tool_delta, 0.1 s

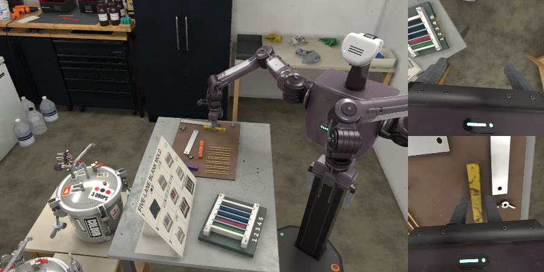R 54 1124 1499, 0 100 0, 25 0 97, 32. L 370 758 667, 0 100 0, 76 0 -65, 110. Base. Camera 1162, 0 62 78, 100 1 0

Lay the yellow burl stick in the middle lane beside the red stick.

R500500500500500500468 L500500500500500500500 B500500500
